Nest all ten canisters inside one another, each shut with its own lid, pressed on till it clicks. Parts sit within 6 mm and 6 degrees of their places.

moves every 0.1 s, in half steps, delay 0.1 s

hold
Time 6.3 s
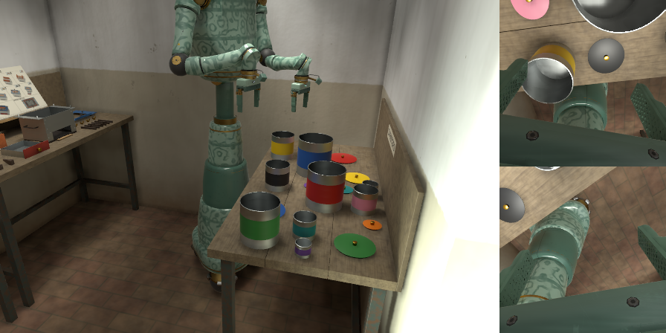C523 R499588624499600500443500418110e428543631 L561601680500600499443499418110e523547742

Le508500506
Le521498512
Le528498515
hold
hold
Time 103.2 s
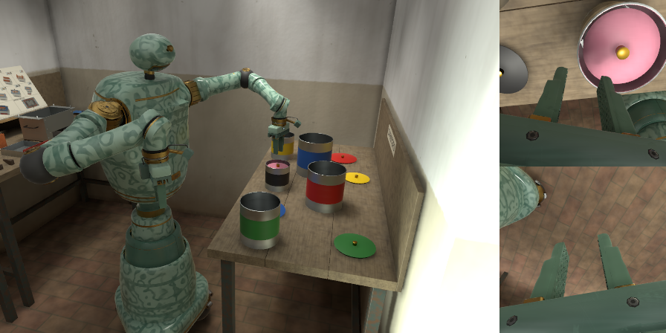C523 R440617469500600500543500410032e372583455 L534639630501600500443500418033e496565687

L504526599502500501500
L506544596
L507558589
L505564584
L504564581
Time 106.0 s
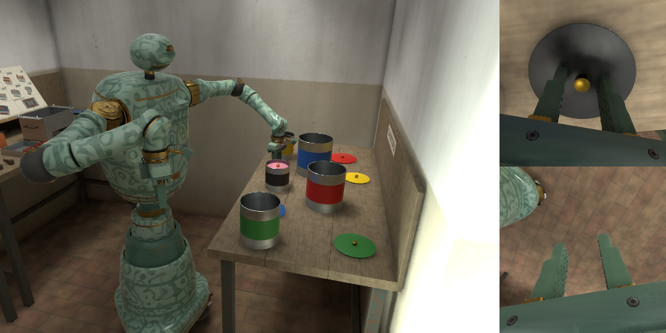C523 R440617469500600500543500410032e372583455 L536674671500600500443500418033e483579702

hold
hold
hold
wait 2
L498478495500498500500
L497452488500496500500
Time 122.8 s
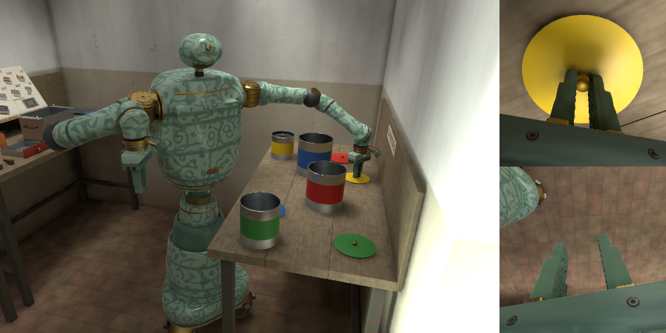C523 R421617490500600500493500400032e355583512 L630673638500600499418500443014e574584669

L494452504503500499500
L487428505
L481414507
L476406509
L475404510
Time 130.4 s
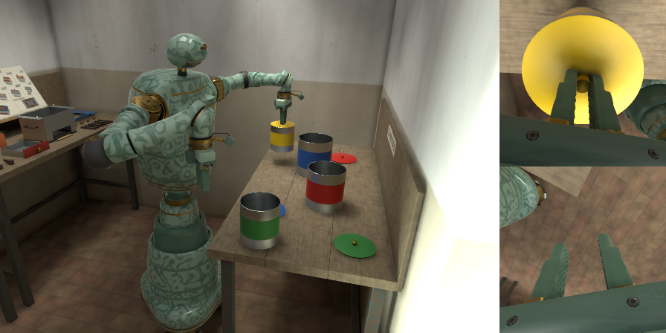C523 R466617494500600500544500410032e399584480 L543621685501600501457501410014e493576738

L482464454
L481464456
L478464457
L477464459
L477464460
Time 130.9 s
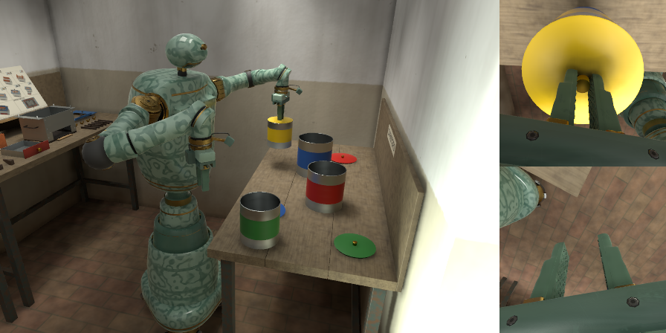C523 R466617494500600500544500410032e399584480 L538612674500600501457501410014e500574734

L475466459
Re500502500 L474466461e521478483
L472464460
L471464462
L470466464
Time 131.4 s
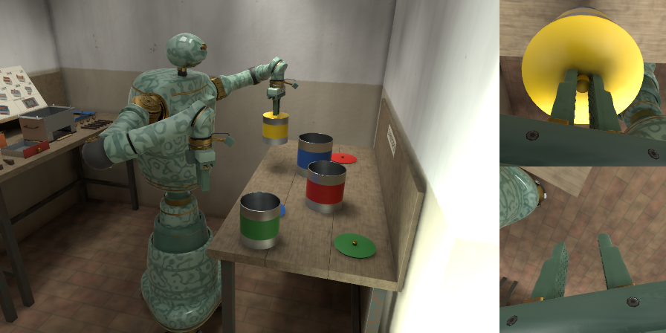C523 R466617494500600500544500410032e399584480 L531604663500600501457501410014e506569729

L471468467498500499500
L472470469
L474472475
L484482486
L494492495
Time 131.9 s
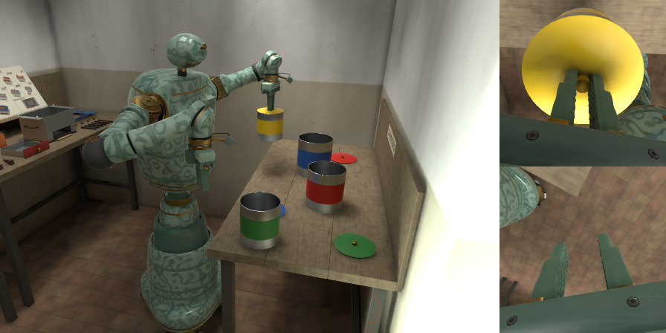C523 R466617494500600500544500410032e399584480 L524597655501600501457501410014e511563724

hold
hold
hold
B501500495
B503499485
B506498474
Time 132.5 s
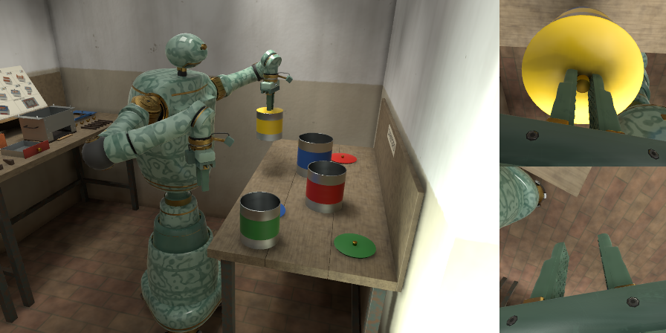C523 R465617494500600500543500410032e396584480 L525596654501600500456501410014e514563721

B508498464
B510497454
B511496445
B513496438
B515495431
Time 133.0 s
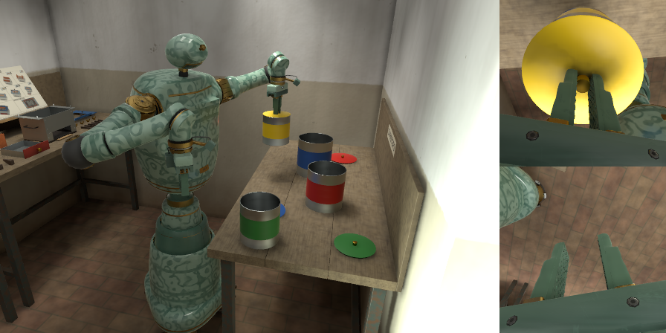C523 R448617484500600500528500404032e376584482 L533597633501600500442501418014e534563699

B516495426
B516494422
B517494420
B517494418
B517494419
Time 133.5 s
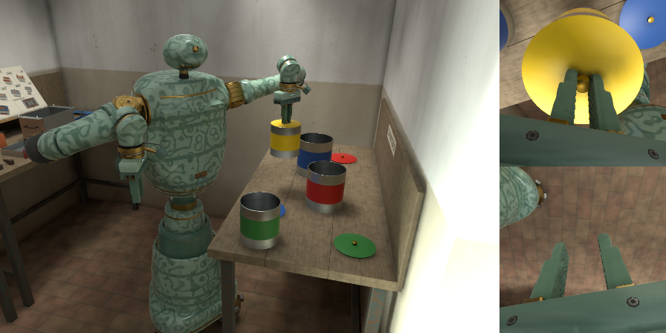C523 R419617475500600500503500400032e351584490 L538596598501600500424501435014e554563665

B516494421
B516495425
B515495430
B514496437
B512496444
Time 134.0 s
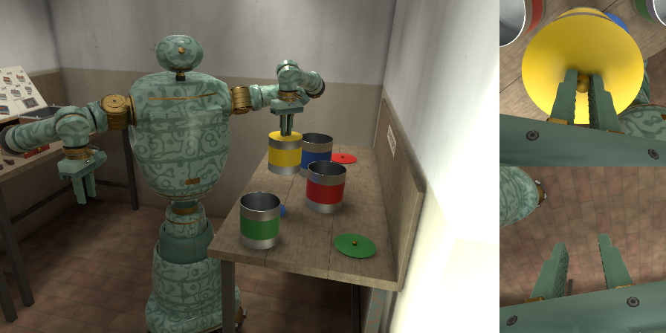C523 R384617474500600500474500403032e324584508 L533596558501600500409501460014e568563618

B510497453
B508497462
B506498472
B503499483
hold
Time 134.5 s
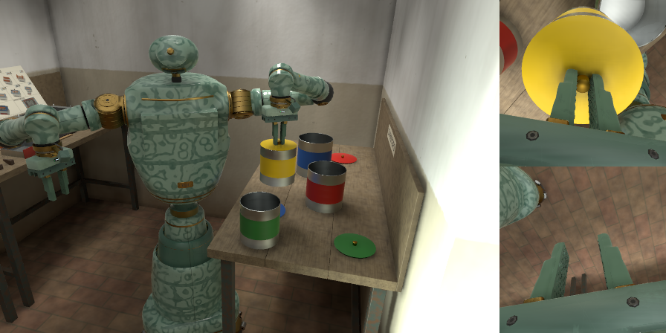C523 R365617477500600500459500409032e311584521 L525596536501600500403501475014e569563590

hold
hold
hold
hold
hold
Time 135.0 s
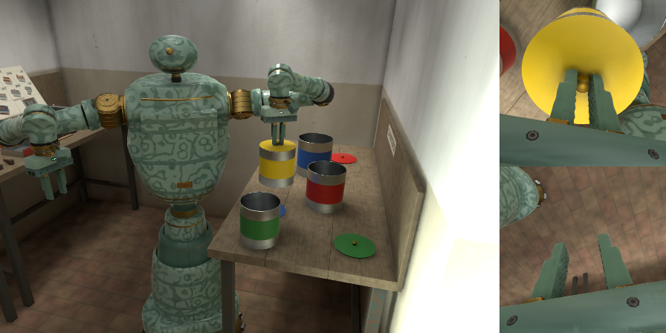C523 R363617478500600500458500409032e310584522 L525596535501600500403501476014e569563588

L498496499
L488500483
L474504466502500501500
L465506453
L461506446
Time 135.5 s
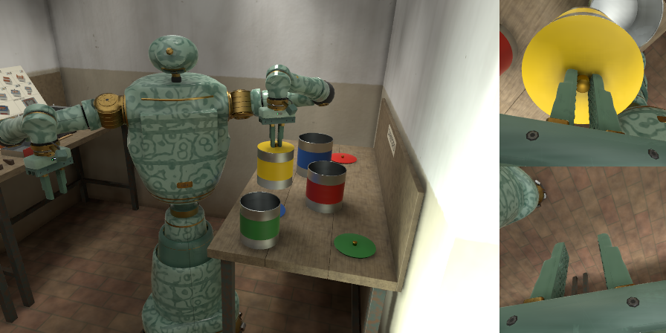C523 R363617478500600500458500409032e310584522 L522597532501600500403501476014e568562584

L458508443
L459512441
L466518451
L475520464
L486522482499500502500
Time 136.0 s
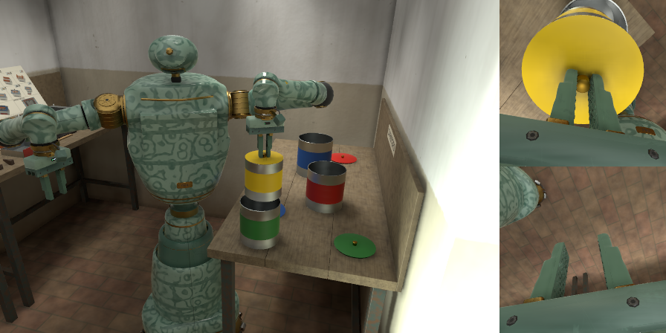C523 R363617478500600500458500409032e310584522 L512601517501600501403501476014e563560566

L495526496
L501526503
L501524503
L499524502
L499524502
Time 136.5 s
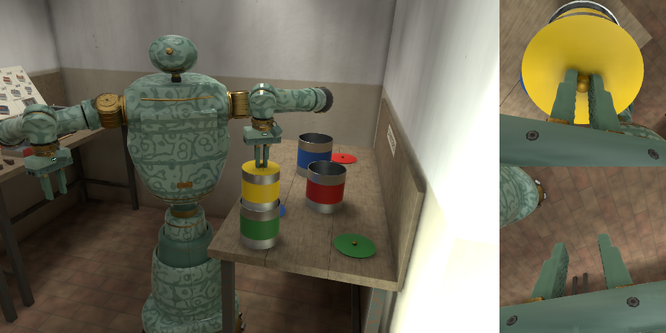C523 R363617478500600500458500409032e310584522 L510609515500600500403500476014e563564564

L499528502
L499532502
L501532503
L501532503
L499532502
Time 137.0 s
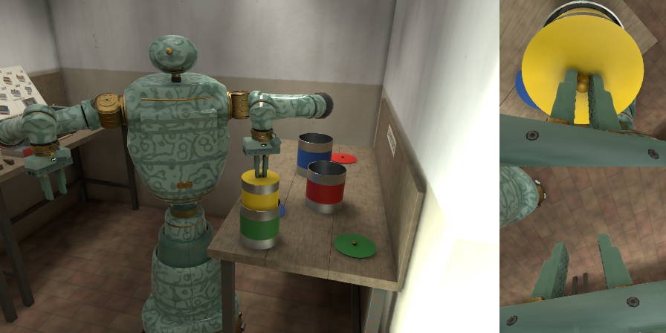C523 R363617478500600500458500409032e310584522 L510618515500600500403500476014e564569564

L499532502
L500532500
L500534500
L499532502
L501532503
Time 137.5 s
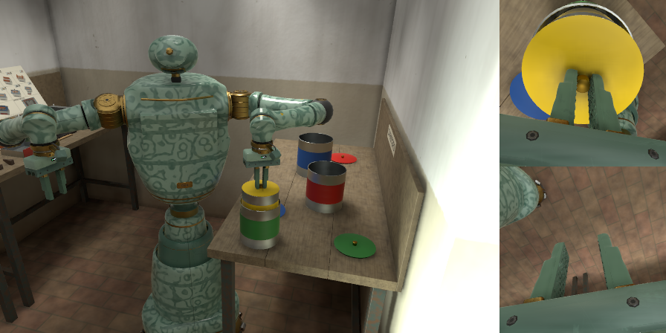C523 R363617478500600500458500409032e310584522 L510628515500600500403500476014e564574564

L501532503
L499532502
L499532502
L500532500
L500528500501500498500
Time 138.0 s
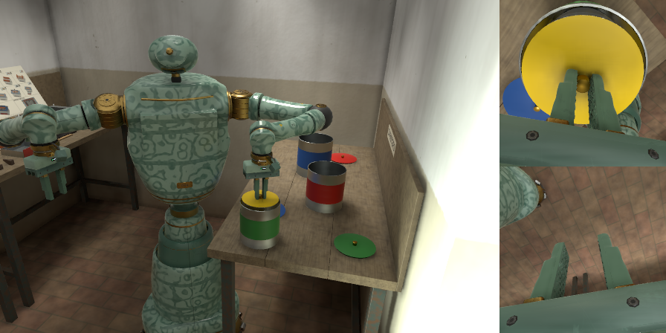C523 R363617478500600500458500409032e310584522 L510637515500600500403500476014e564580564

L499520502
L498510504
hold
hold
hold
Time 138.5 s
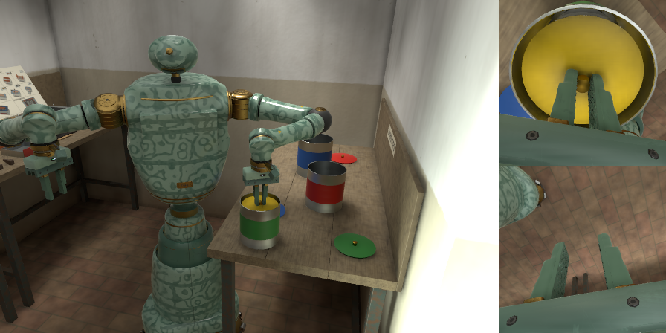C523 R363618478500600500458500409032e310584522 L510642515500600501403500476014e564582563

L500496500
L500494500
L501492498
L499496497500500500510
L499498497500500500506
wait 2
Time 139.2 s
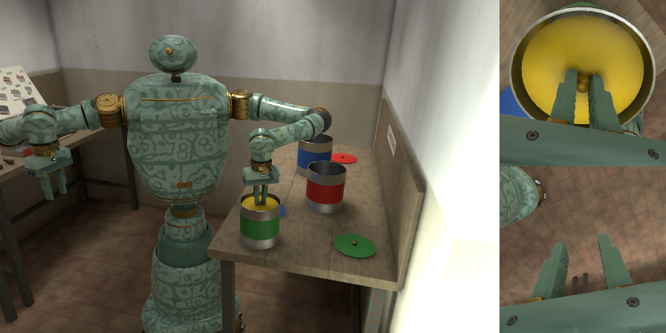C523 R363617478500600500458500409032e310584522 L510642514500600501403501476014e564582563

hold
hold
L499496502
L501478503499500502500
L504458502497500501513
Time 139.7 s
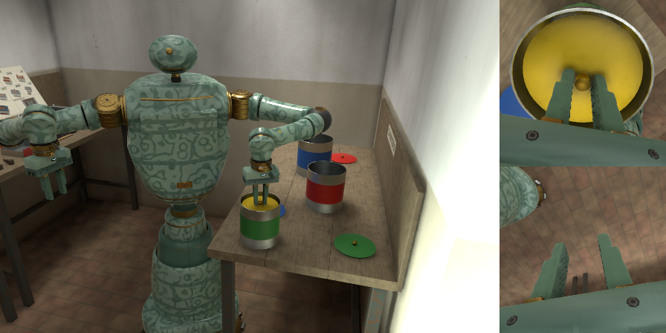C523 R363617478500600500458500409032e310584522 L510641514500600501403500476020e564582563

L518450500
L537452497500500500500
L567468494
L593486490
L606498490
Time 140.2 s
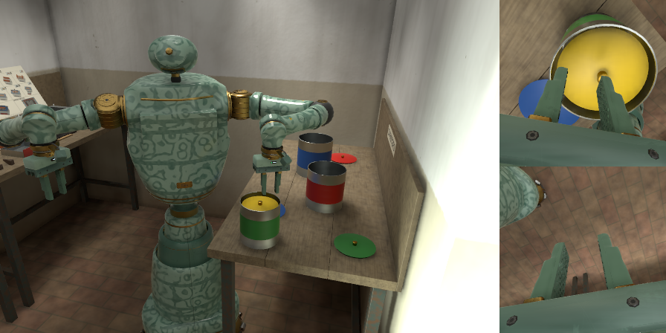C523 R363617478500600500458500409032e310584522 L524630513499600500403499476033e567577572

L609502489
L606514490
L603528488501500498500
L598542489
L594554489
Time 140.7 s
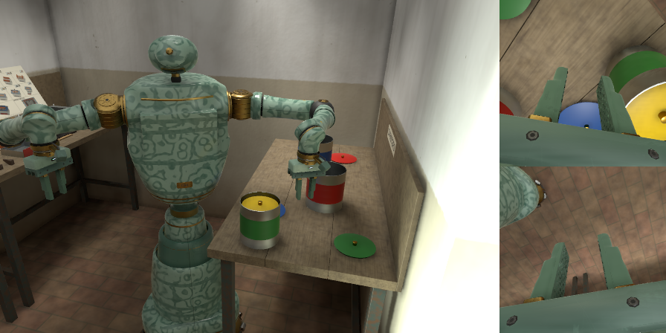C523 R363617478500600500458500409032e310584522 L549634510499600500403499476033e569579579

L591560490
L591562490
L591560490
L589560489
L587560488
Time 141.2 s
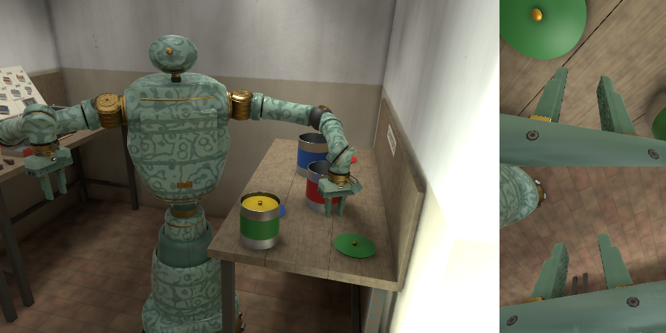C523 R363617478500600500458500409032e310584522 L575652506499600500403499476033e568585578

L585558489
L569548490
L548534492
L525518494
hold
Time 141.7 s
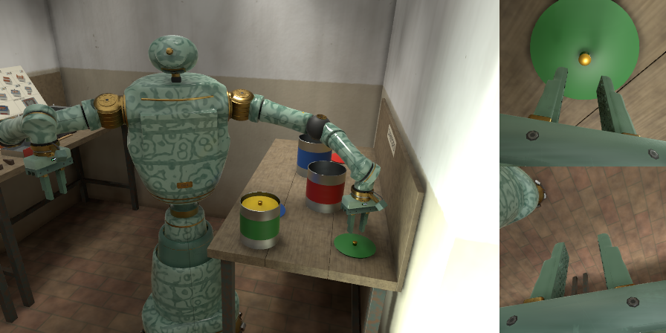C523 R363617478500600500458500409032e310584522 L591662504499600500403499476033e565591571

L500500500
hold
L500502500
L498516495
L495532491501500498500
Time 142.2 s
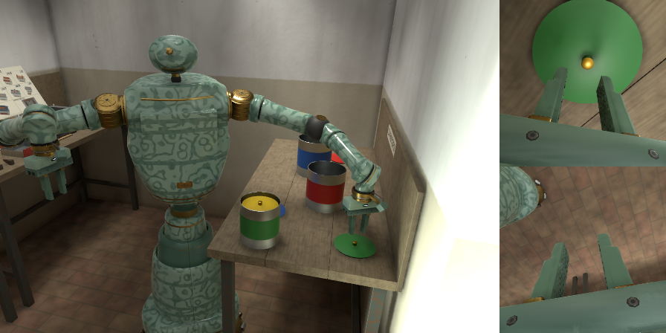C523 R363617478500600500458500409032e310584522 L592663504500600500403500476033e565591570

L495540491
L497540496
L498532499500500500500
L500520500
L498510499
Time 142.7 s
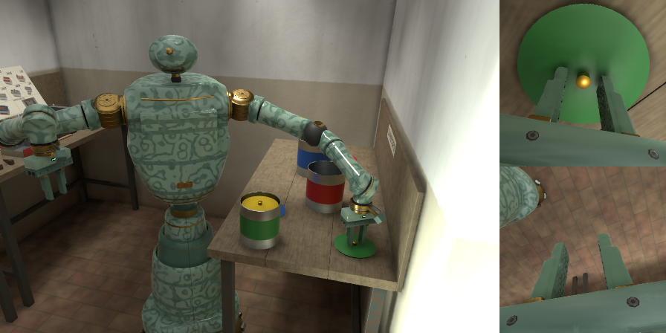C523 R363617478500600500458500409032e310584522 L591673503500600500403500476033e562596566

hold
hold
L502498501500500500467
hold
hold
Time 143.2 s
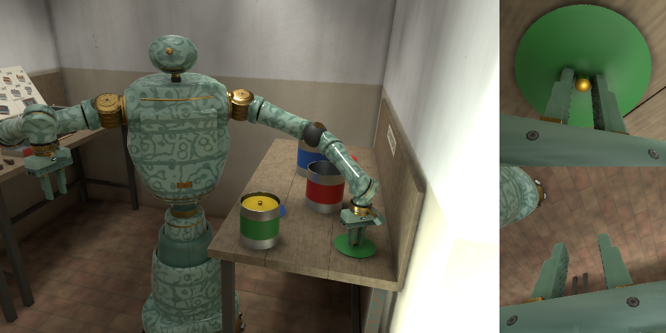C523 R363617478500600500458500409032e310584522 L591674502500600500403500476014e562596565

hold
hold
L499500502
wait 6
L491476505
L479450508
L459430512499500502500
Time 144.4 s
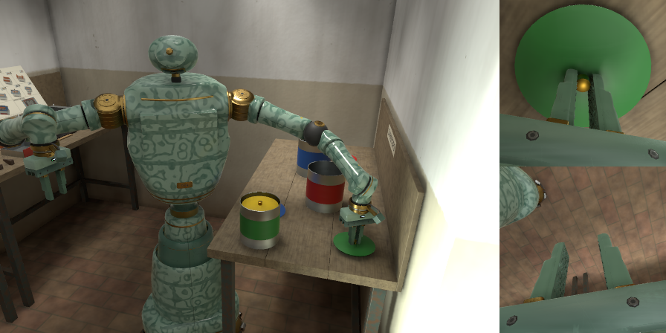C523 R363618478500600500458500409032e310584522 L590670503501600500403501476014e563596567

L440422516499500502500
L429418520
L425418522
L425418522
L424418522
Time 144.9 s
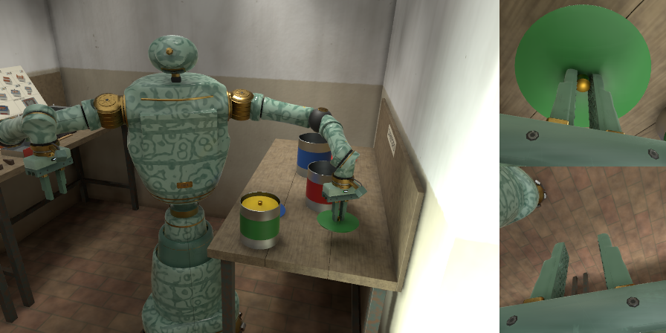C523 R363617478500600500458500409032e310584522 L573650508501600499403501476014e568586579

L422422521
L418426524
L410442526
L401462529
L396476529
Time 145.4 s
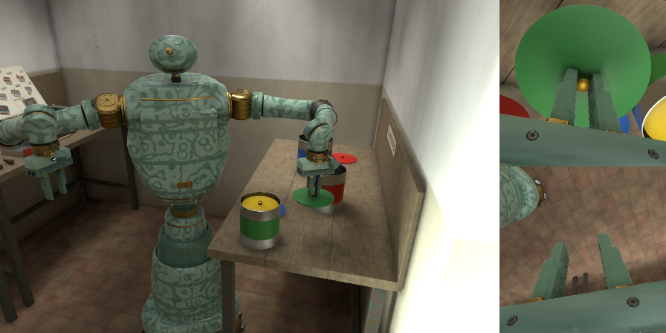C523 R363617478500600500458500409032e310584522 L551632514501600500403500476014e570580584

L393482530
L392484529
L396484529499500502500e496486471
L416488525
L439492518
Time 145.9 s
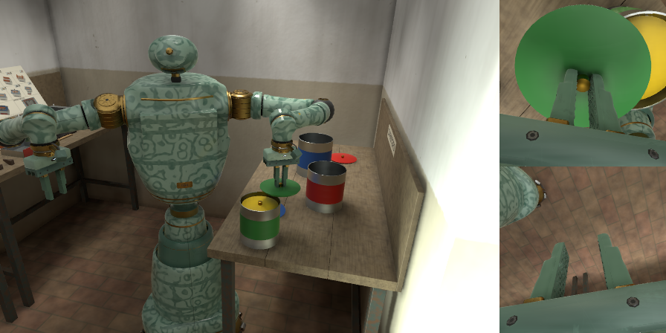C523 R363617478500600500458500409032e310584522 L525628522501600499403500476014e569577580

L464496510
hold
hold
hold
L487506485502500501500
